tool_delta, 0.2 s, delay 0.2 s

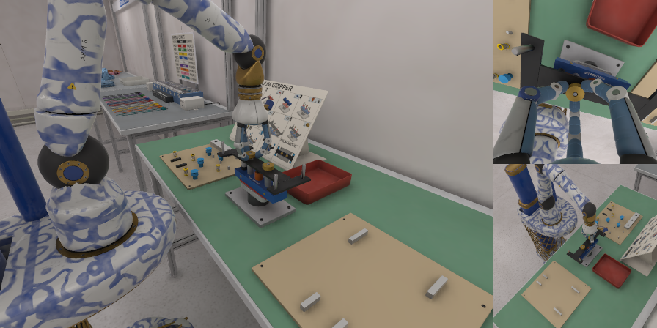R 7 276 629, 0 100 0, 39 0 -92, 24, tips 0 -20 146, 17 9 147, -17 9 147. Base. Camera 1269, -1 44 90, 100 1 0

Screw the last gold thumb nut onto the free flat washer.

R500500499500500592498t500499500i501500500m500501500 B500500500
